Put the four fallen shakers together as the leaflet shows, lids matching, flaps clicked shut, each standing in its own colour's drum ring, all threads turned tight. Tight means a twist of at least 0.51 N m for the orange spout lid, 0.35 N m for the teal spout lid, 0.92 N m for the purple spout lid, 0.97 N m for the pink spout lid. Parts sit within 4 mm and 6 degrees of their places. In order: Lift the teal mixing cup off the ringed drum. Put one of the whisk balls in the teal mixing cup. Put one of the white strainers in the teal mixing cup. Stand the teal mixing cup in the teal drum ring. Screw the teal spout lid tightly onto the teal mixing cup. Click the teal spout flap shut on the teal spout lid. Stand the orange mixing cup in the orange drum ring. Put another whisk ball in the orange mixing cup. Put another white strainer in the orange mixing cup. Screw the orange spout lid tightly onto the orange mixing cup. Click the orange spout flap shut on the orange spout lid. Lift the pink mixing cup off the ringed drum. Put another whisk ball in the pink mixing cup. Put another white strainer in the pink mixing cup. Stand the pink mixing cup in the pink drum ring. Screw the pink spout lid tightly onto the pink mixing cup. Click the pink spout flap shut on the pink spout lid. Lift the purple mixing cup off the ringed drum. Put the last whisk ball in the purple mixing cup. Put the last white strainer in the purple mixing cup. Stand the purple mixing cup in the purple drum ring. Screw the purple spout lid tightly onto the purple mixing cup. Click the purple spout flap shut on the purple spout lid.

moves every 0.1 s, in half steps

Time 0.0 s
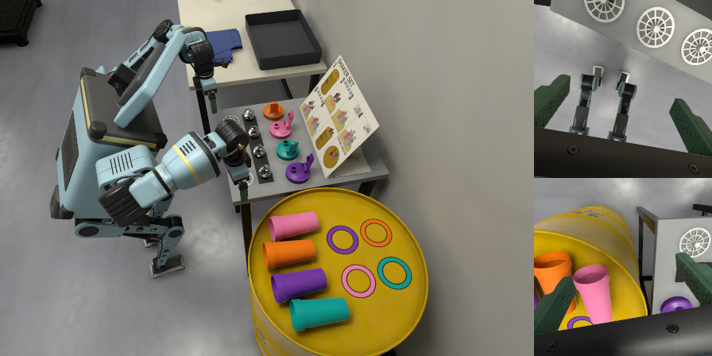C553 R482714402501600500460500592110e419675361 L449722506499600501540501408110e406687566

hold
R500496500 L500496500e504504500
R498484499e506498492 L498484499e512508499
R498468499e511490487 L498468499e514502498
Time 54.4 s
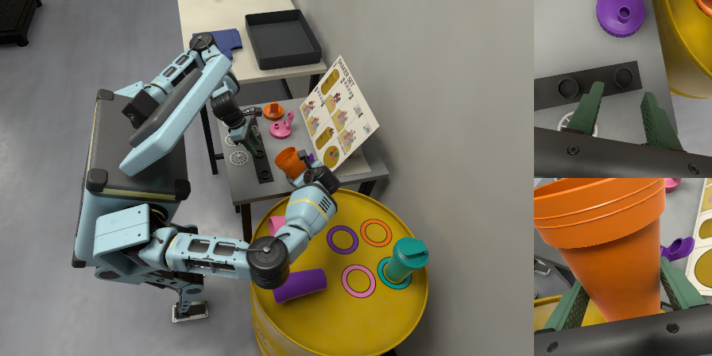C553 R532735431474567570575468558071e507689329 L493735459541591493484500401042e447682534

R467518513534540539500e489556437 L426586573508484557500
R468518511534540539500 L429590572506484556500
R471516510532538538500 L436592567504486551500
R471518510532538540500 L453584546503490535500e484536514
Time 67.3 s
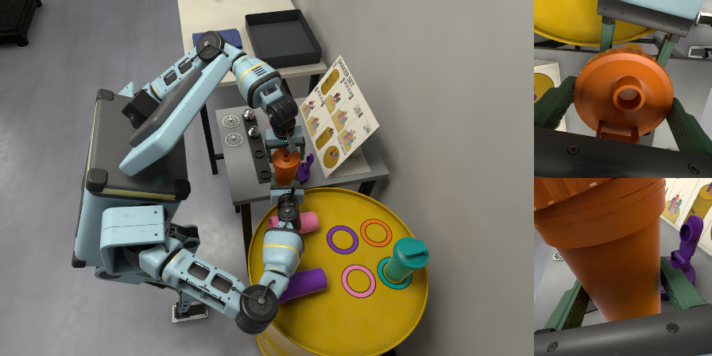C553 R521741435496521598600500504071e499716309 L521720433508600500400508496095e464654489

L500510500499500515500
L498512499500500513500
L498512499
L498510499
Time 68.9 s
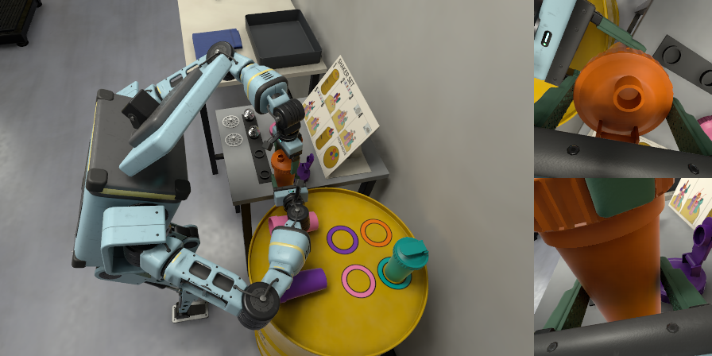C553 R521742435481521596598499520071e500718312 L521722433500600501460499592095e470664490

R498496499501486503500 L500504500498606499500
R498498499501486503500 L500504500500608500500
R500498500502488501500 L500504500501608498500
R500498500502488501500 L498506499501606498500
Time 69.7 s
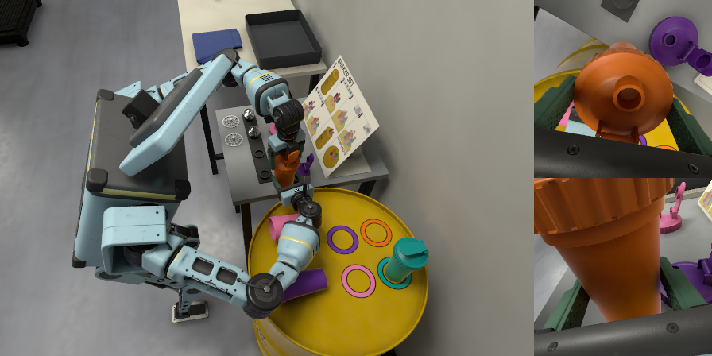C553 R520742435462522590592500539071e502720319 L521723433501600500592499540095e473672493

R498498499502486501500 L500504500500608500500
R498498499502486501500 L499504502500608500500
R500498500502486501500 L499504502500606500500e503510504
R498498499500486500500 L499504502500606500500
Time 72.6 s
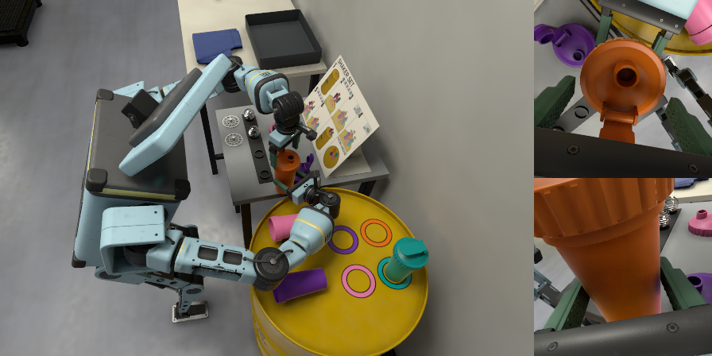C553 R520741434434521572574500568071e507719336 L520716434500600500434500425100e474678494

L457426537500500500469
L449442544500500500474e465460548
L456464541e466468546
L465480530
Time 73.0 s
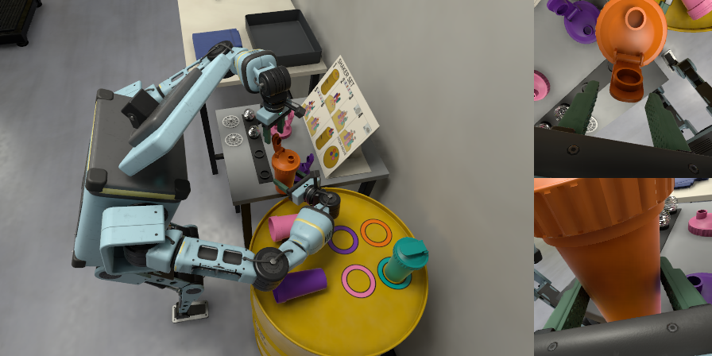C553 R520741434434521572574500568071e507719336 L509701443501600499434500425052e468670503

L481492515
hold
hold
L500502500500500500462
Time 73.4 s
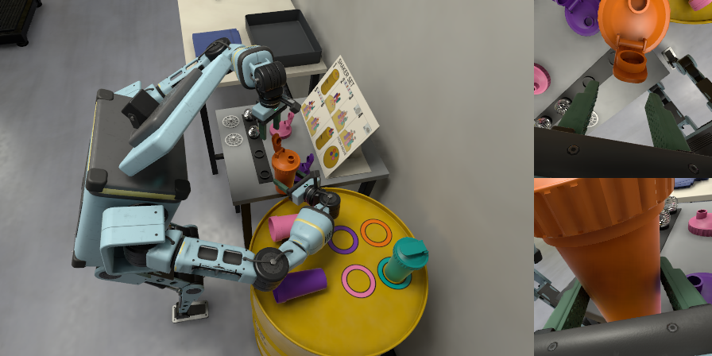C553 R520741434434521572574500568071e507719336 L507700445500600500434500425052e467670505

hold
hold
hold
hold
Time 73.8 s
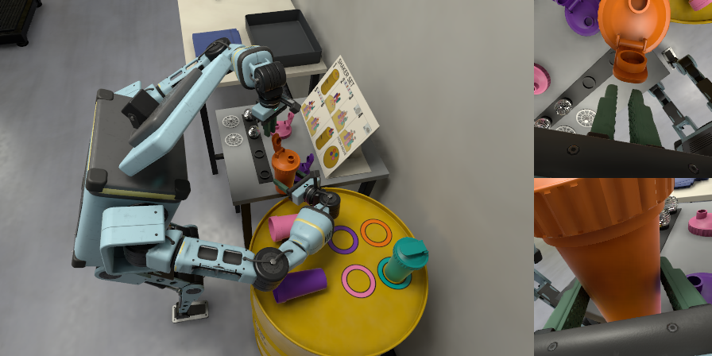C553 R520741434434521572574500568071e507719336 L507700445500600499434500425014e467670506

hold
L503500499
L515502487
L528506474
L539512466
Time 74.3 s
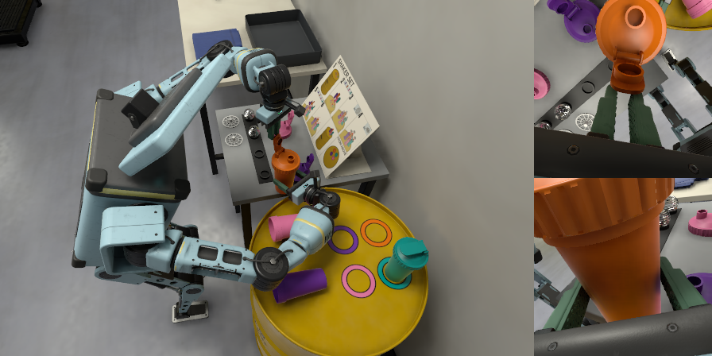C553 R520741434434521572574500568071e507719336 L511701442500600499434500425014e468670502

L543518463
L540522464
L536528468
L528532476
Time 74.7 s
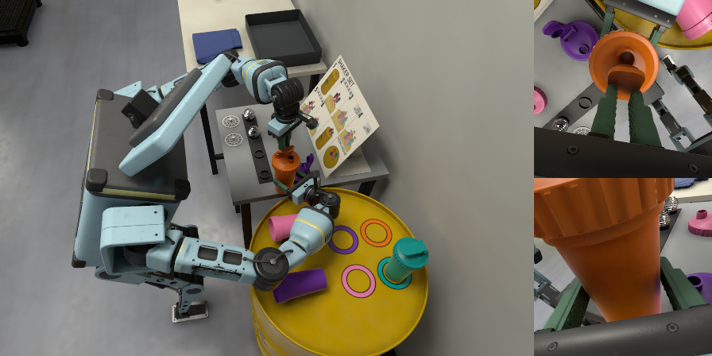C553 R520741434434521572574500568071e507719336 L520706434500600500434499425014e473672493

L520532483
L512526490
L504524495
L501520498
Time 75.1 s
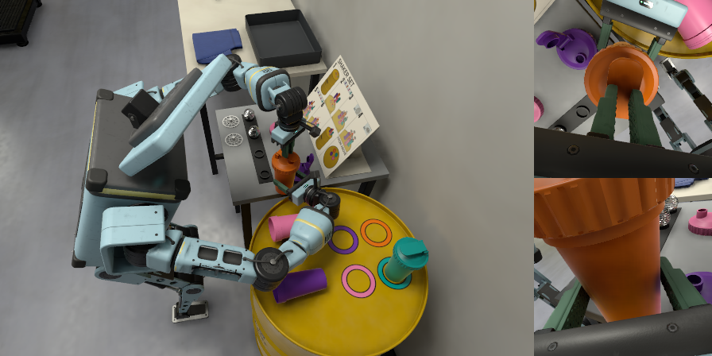C553 R520742434434521572574500568071e507719336 L522711432500600499434500425014e475675490

L501522498
hold
L500512500
hold
hold
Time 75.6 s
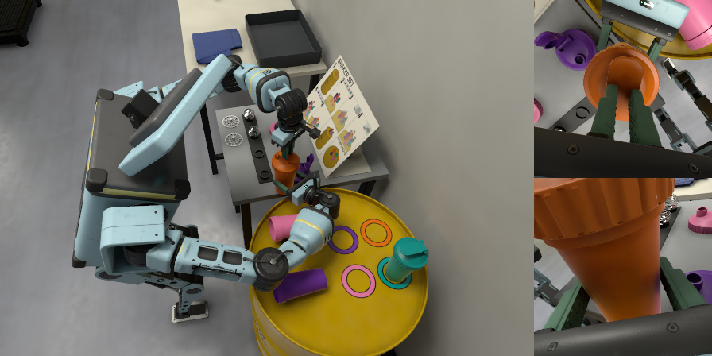C553 R520742434434521572574500568071e507719336 L522713432500600499434500425014e475676490

L496476507500498500500
L489446522500492500540
L474452563500474500540e473470551
R504504497498504499500 L457484601500456500540e457488597
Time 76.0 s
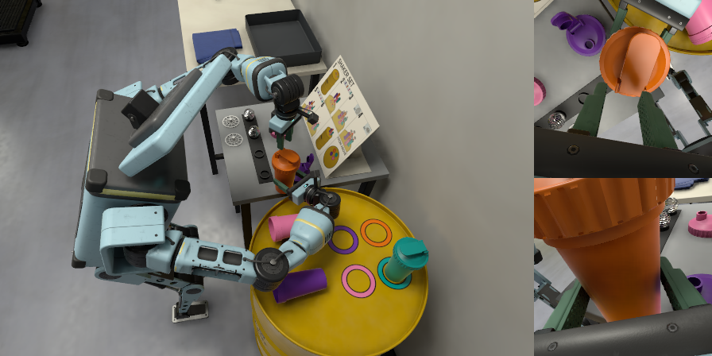C553 R520741434434520572574500568071e507719336 L519705438500600500441500420035e472672495

R529492490500526500500 L450516620500444500537e447508617
R562480477502552501500 L450538620499440502500e443522612
R595474460504574502500 L452552610499442502500e437532605
R614476449505588503500 L454558607499442502500e434534594
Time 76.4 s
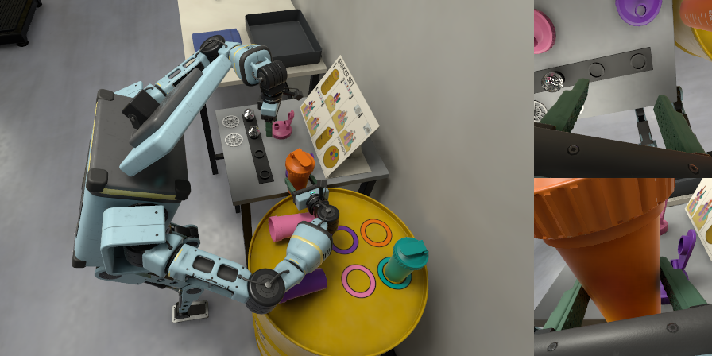C553 R532738430462520590592500539071e504718321 L509712464501600500479500402072e460676520

R623482445506594501500 L455558605499444502500e430532584
R622492442505594498500 L457560601499446502500e428534574
R618502438505590498500 L459562596502448501500
R613512438503588499500 L462562591502448501500
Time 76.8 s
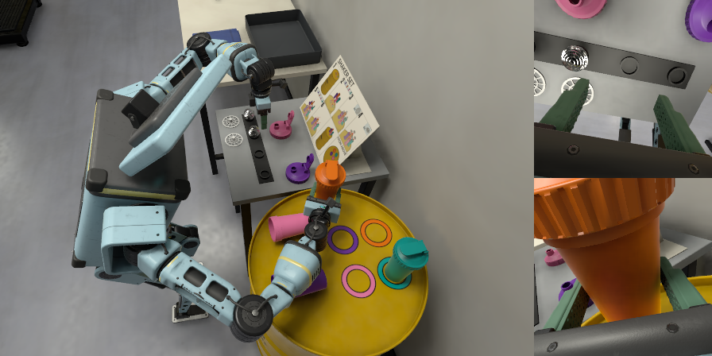C553 R558735417528515595596499472071e496717304 L499725485500600500520500402072e444683537

R609518438500586500500 L466568583499450502500
R605522436496584503500 L468574578500452500500
R603528430494584504500 L471580573500456500500
R602534428492588507500 L479582552500468500500e456530521
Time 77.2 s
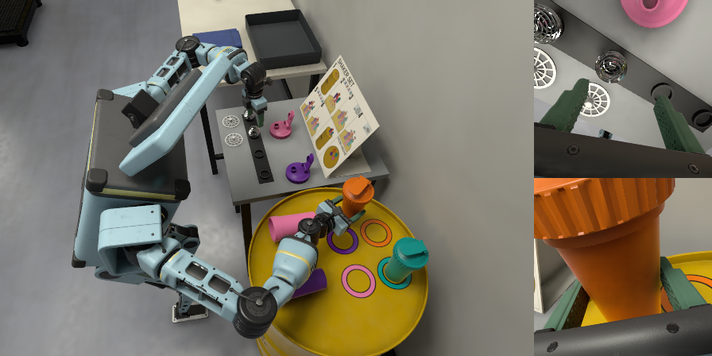C553 R583740401582518554555500416071e498711306 L491743504500600500557500418072e429692546

R597540425492588512500 L487580531500482500500e471524513
R578536436491574513500 L495552515500492500500
R557528452495556511500
R531514473497532505500
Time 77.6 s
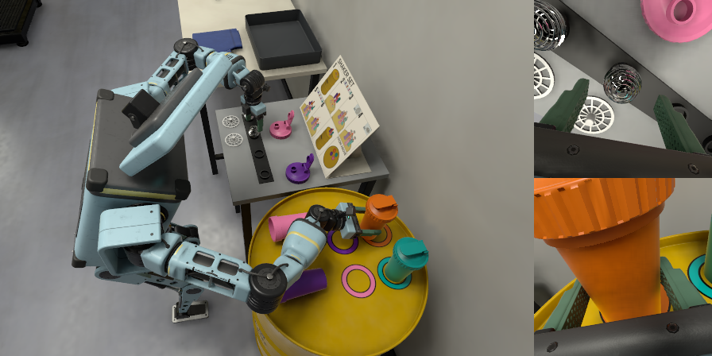C553 R598746390596526512512499401071e505711321 L490752507500600500561500421072e426696548

hold
hold
hold
R499502502
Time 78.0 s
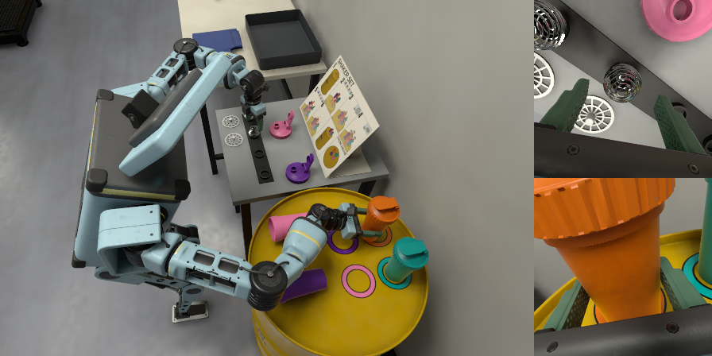C553 R599747388596527507507499400071e505711322 L490752507500600500561500421072e426696548

hold
hold
hold
R499502502
hold
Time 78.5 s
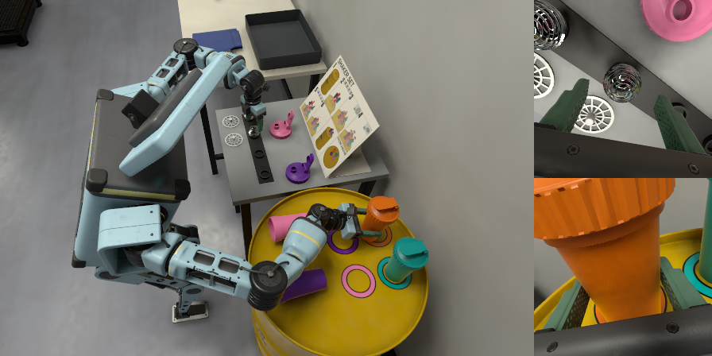C553 R599748389596527507507499400071e505712323 L490752507500600500561500421072e426696548

R498500499
hold
R506498501
R520500505500502500500
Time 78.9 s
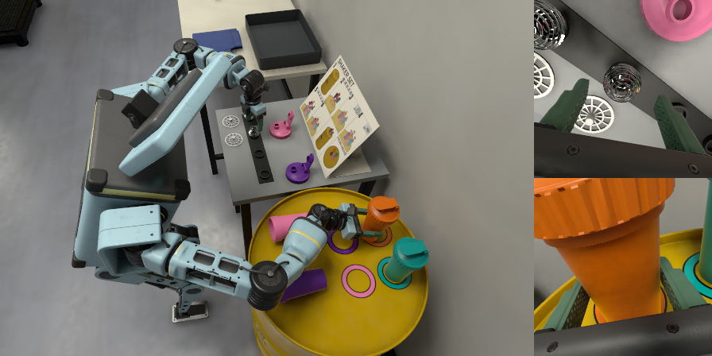C553 R599748388596527507507499400071e505712323 L490752507500600500561500421072e426696548

R530502508 L500502500
R531504509501500498500
R527504509502500496500
R516504503501500494500
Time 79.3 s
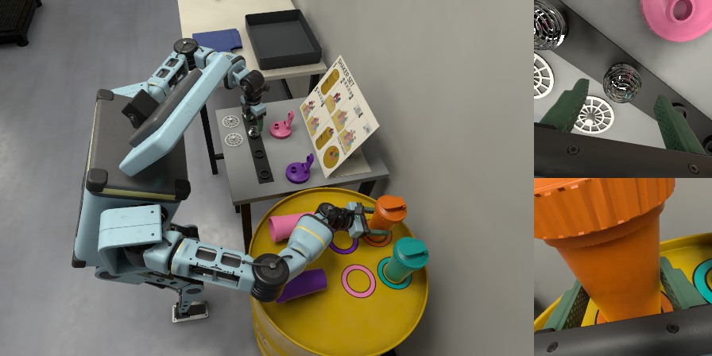C553 R606749390596526506507499400071e507713328 L490752507500600500561500421072e426696548

R505504503501500494500
R499506497503500495500
R498504499502500496500
R498504499
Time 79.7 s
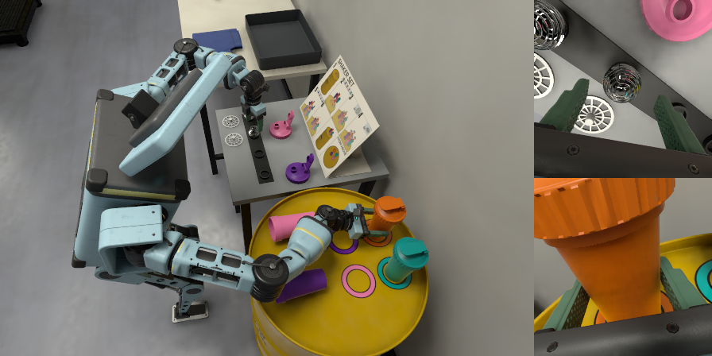C553 R606750390597522506507500400071e506715329 L490752507500600500561500421072e426696548

R500502500500500500510
R500502500500500500506
hold
hold
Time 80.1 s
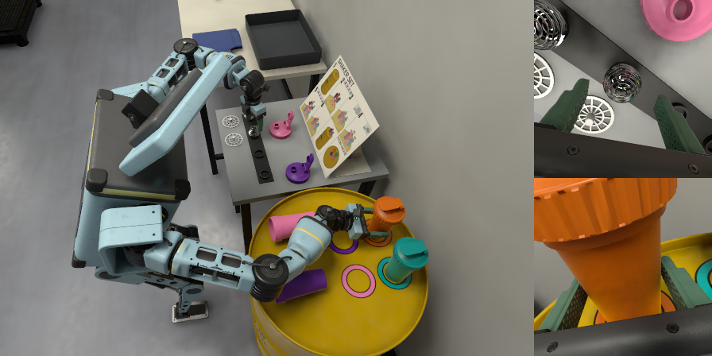C553 R606750390597522506507500400077e506715329 L490752507500600500561500421072e426696548

R487498500500500500529
R460492496
R431480495500496500500
R403466497500488500500
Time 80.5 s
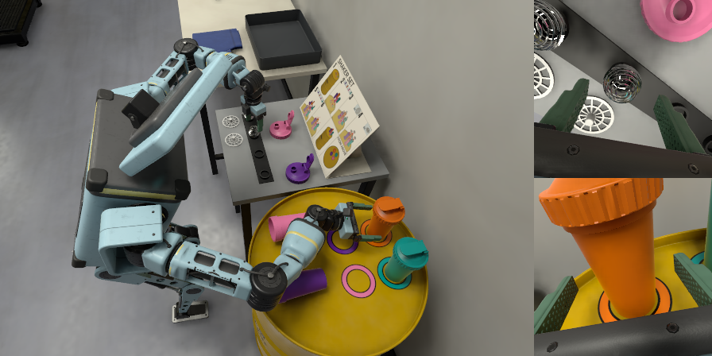C553 R595747390597522509509500400106e505714323 L490752507500600500561500421072e426696548

R399460502497470501481e475462414
R421466510494446504500e464456405
R443472516493428505500
R449478517493422505500
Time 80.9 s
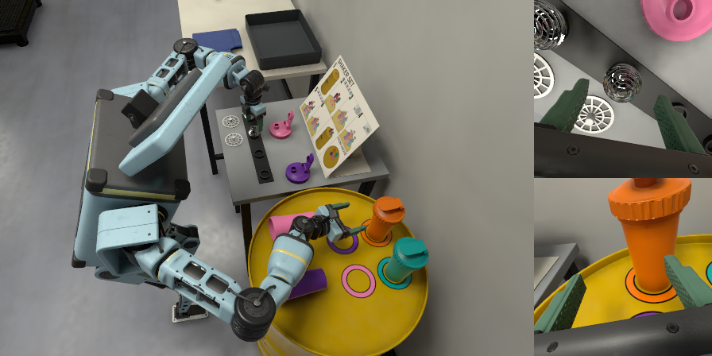C553 R579740392585526546548497412087e498707304 L490752507500600500561500421072e426696548

R450480516493424505500 L500500500
R453480515495426506500
R452478512495426506500
R451480509493426505500
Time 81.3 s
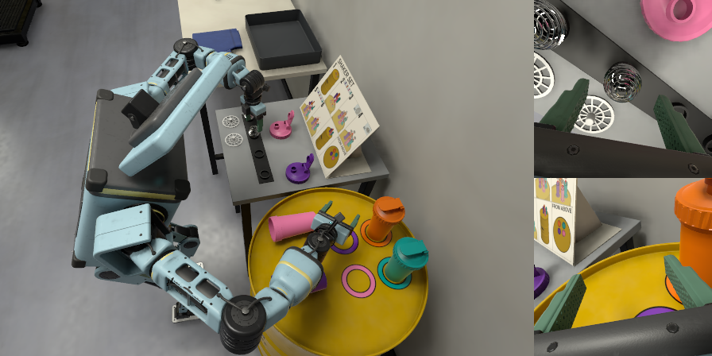C553 R568736395548531582587496450087e493696296 L490752507500600500561500421072e426696548

R450480507493428505500
R447482503493426505500
R445484499492424507500
R443484499490422506500
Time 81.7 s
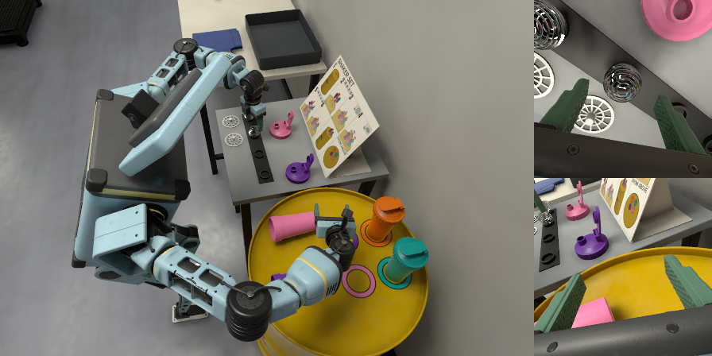C553 R557732396498538593600498503087e496690302 L490752507500600500561500421072e426696548

R437486496472418497500e538470577
R431492491453414486500e532442594
R429494485444414473500e522438587
R434498481443416463500e508440571
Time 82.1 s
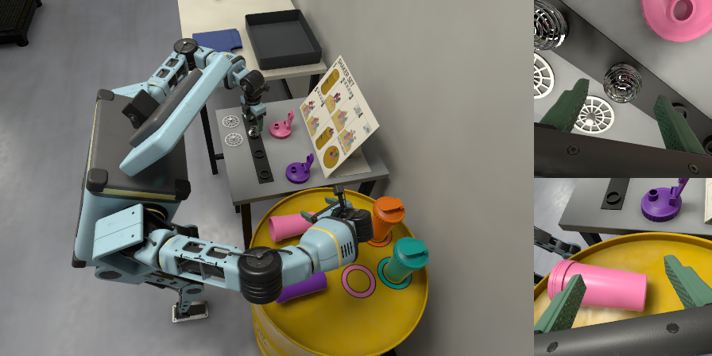C553 R542731394456568559579498561087e502681318 L490752507500600500561500421072e426696548

R441500480448418452500
R445504480458416446500e489442530
R451506482467416439500e481446506
R455510487476416435500e477452489
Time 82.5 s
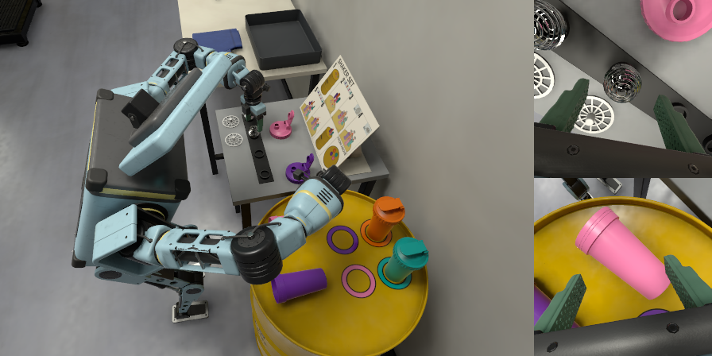C553 R531732390472595510528498596087e500669325 L490752507500600500561500421072e426696548

R457516492488420434500e476470468
R462524497498424437500e477484455
R469542500503440453500e489508459
R477562502503462470500e505534471
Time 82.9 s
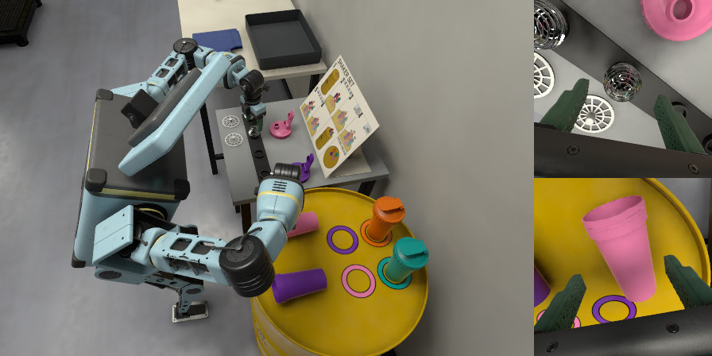C553 R523740390510599503477500597087e496665317 L490752507500600500561500421072e426696548

R487552503503480486500
R496520503
hold
hold
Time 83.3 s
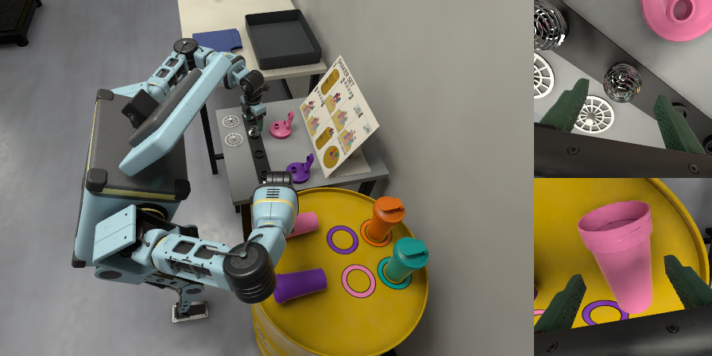C553 R522744390515599504472500596087e497670315 L490752507500600500561500421072e426696548

hold
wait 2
R501498498
hold
hold
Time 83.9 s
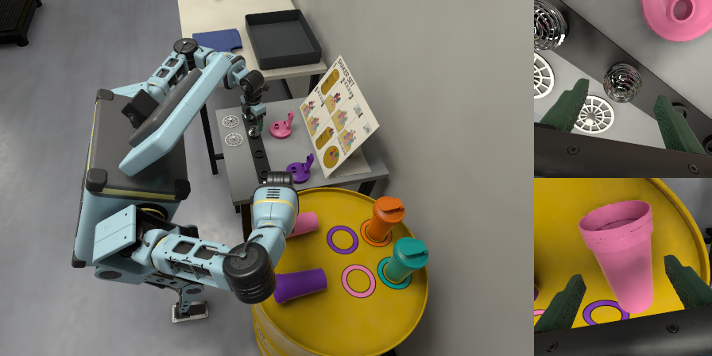C553 R522744390514599504472500596087e497669315 L490752507500600500561500421072e426696548

hold
R502516501 L500510500
R505532504 L498522499
R506540505 L498528499
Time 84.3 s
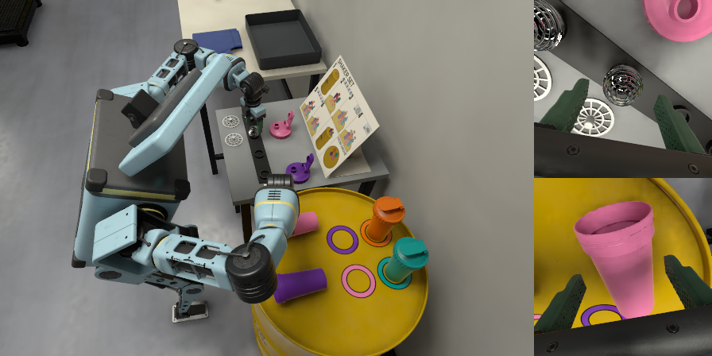C553 R523747390514599504472500596087e498671316 L490755507500600500561500421072e426697548

R507538504 L500526500
R506538501500502500500 L500526500
R505538503 L500526500
R505538503e508512511 L500524500
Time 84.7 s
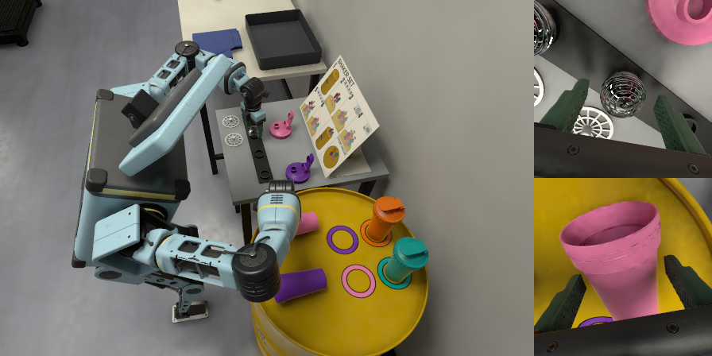C553 R524757391514599504473500596087e500675318 L490761507500600500561500421072e426699548

R505536503501500498460 L500524500500500500460
R504522502500500500460 L498514499500500500460
R500506500500500500460 L498504499500500500460
R500500500500500500460 L500500500500500500460
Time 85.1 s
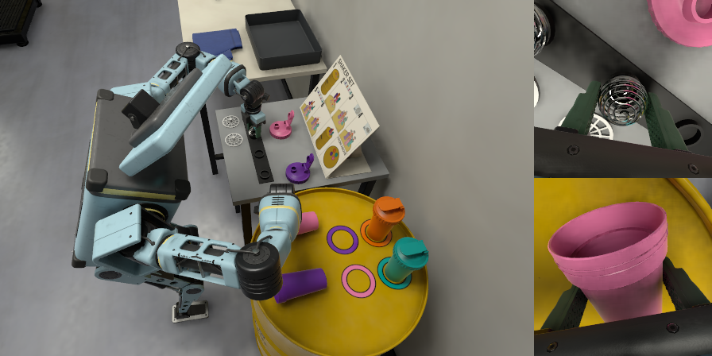C553 R525761391514599504473500596074e502677319 L490763506500600500561500421048e426700548

R500500500500500500490 L500500500500500500490
R500500500500500500490 L500500500500500500490
R500496500500500500490 L500494500500500500490
R496476498 L501466498
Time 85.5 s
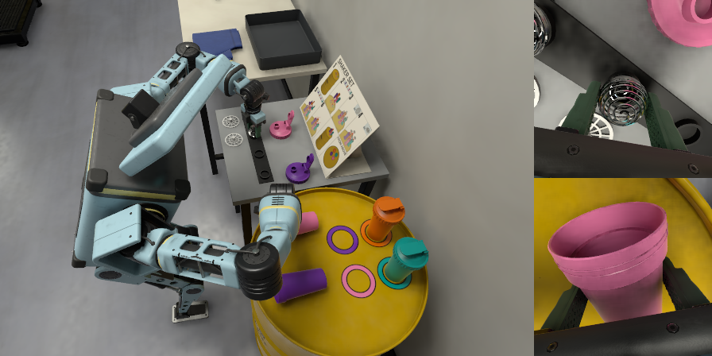C553 R525760391514599504473500596074e501677319 L490762506500600500561500421048e426700548

R493452501502502501500 L501432494502504496500
R490428520505510509500 L501406476508516488500e501462498
R487416540508522520500 L502394454514526480500e512456493
R488418570516540535500 L507398432518534473500e524458487
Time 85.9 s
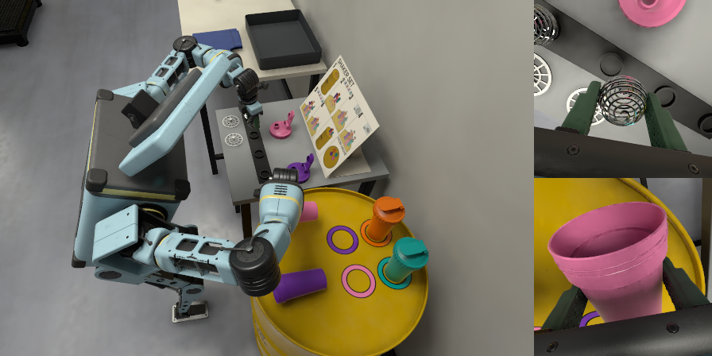C553 R522744397505600508485493599074e500672320 L491742499512599506550500413048e427693547

R488430592527558549500 L508410417517538470500e531456482
R491436609534564553500 L510420402514538467500
R494444611539564548500 L510430393511538465500
R499452598537554538500e511520519 L507436385509538464500
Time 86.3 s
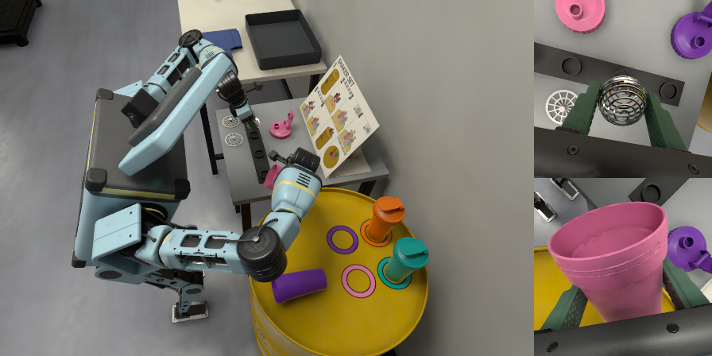C553 R521732417481592533531474591074e503674328 L492727481535593510526500403048e435684542

R500462576531542528500 L507440381506540465500e555456456
R501480543519524516500 L511444378502540463500e555460451
R500494513 L514448377501540462500e555464447
L519454376498538463500e557472443
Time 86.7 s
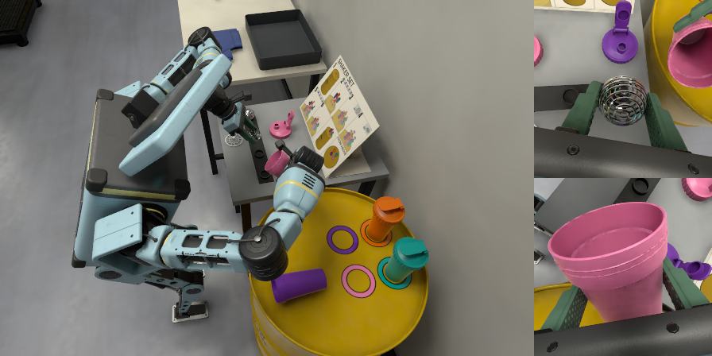C553 R521727428477583550552467579074e504676329 L495713451563577496493500400048e448675531

R500500500 L524462378495538464500e555484442
L536486404493534470500e543510463
L544506437494528475500
L532512471496516485500
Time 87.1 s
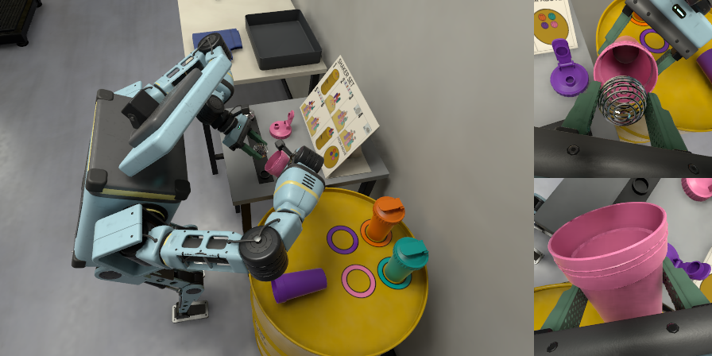C553 R521727428477583550552467579074e504676329 L503711433575563477471501404048e457675522

hold
L502502501
hold
hold
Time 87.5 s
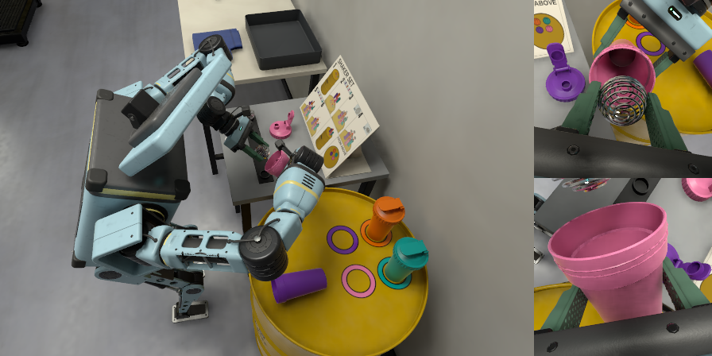C553 R521727428477583550552467579074e504676329 L503711433575561476470500405048e458677522

R500500500500502500500
R500500500
hold
L502500501
hold
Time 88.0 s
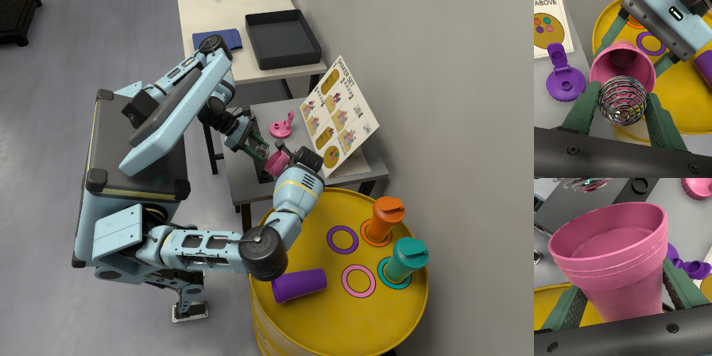C553 R521727428477583550552467578074e504676329 L503711433575562477470500405048e458677522

hold
hold
L515514496
L529526490
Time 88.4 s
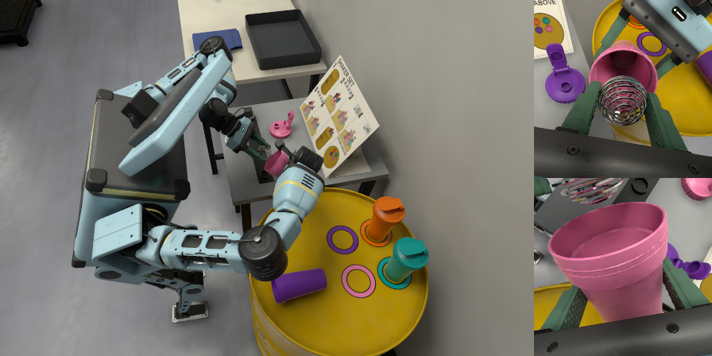C553 R521727428477583550552467578074e504676329 L506713432575562476470500405048e459678522

L537530489
L534528490
L529524492
L524520492500500500510
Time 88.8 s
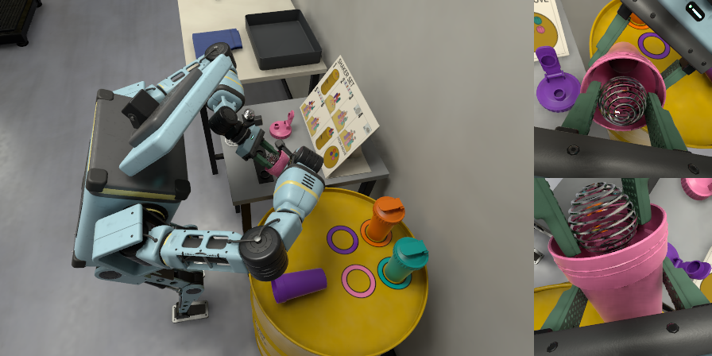C553 R521727428477583550552467578074e504676329 L513719430575562477470500405048e462682519

L515512496500500500507
hold
hold
L496496500
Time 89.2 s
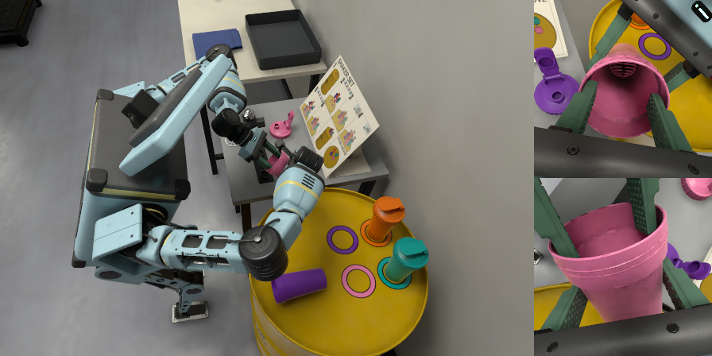C553 R521727428477583550552467578074e504676329 L514720430575562477470500405055e463683518

L477482506
L457460515500498500487
L444428519500494504500
L438412525503488513500
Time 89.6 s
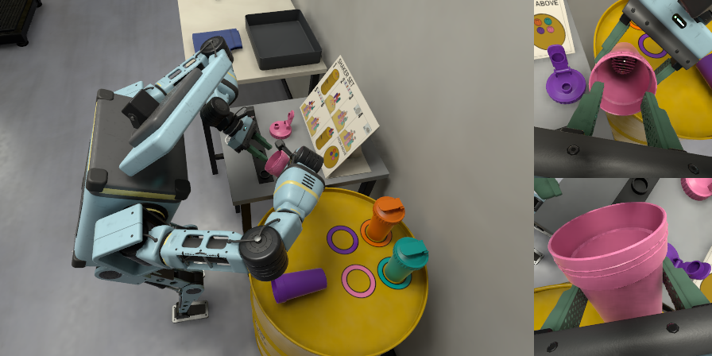C553 R521727428477583551552467578074e504676329 L504708433574563479473500404042e459678521

R495502502505508507500 L440444558506478525500e455440520
R489506504514516516500 L443492592506468534500e446468538
R483510507523526527500 L447534612504464538500e446504551
R479512510528534534500 L448562615503464539500e447528558
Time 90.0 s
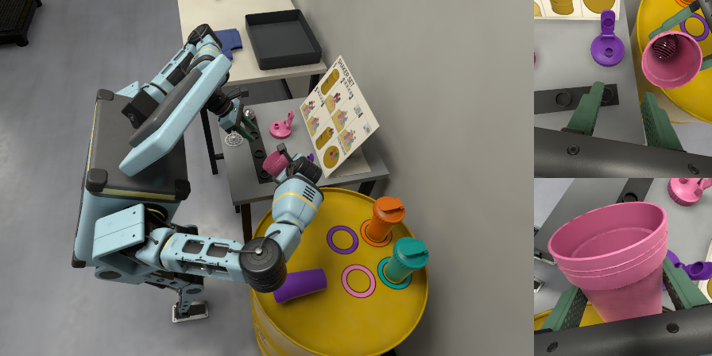C553 R518729429474573564568467565074e504681324 L492709453560580497495499400042e449671528

R478514509531538537500 L448578615500462540500e444542559
R478512509532540538500 L450580611498462539500e440550559
R479510510534540539500 L451584609494462539500e431552555
R480512508533540541500 L450586607492462539500
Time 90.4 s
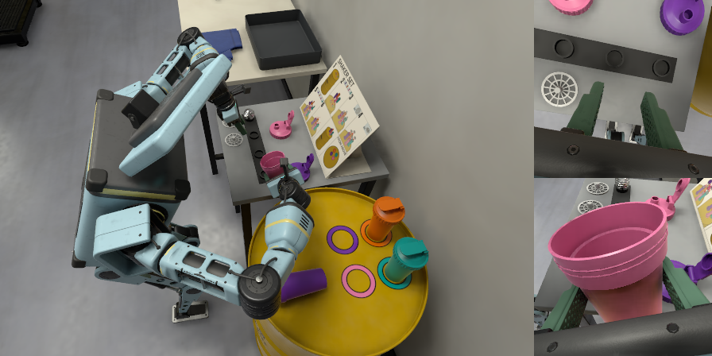C553 R514731431480547586591478534074e502692313 L482726476534594507523499403042e435681541

R483512507532538538500 L451588601490464538500
R484512505532536536500 L453592595489464537500
R487508503525530530500 L458600586486464533500
R492508503518522522500 L464604574486468529500
